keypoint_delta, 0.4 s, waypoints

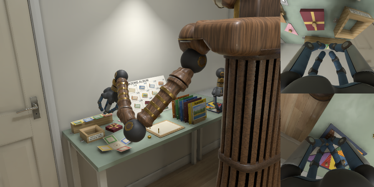R 604 618 1688, 0 100 0, -49 0 87, 8, tips 0 -14 177, 14 -1 178, 0 14 178, -14 0 178. L -257 496 1414, -46 85 27, 0 31 -95, 24, tips 0 22 179, 22 0 179, 0 -22 179, -21 0 179. Camera 646, -1 27 96, 100 5 0

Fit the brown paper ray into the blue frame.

R500501500502500496498500503t500498500i502500500m500501500r499500500 L500500500500501496500499504t500500501i500500500m500500501r500500500
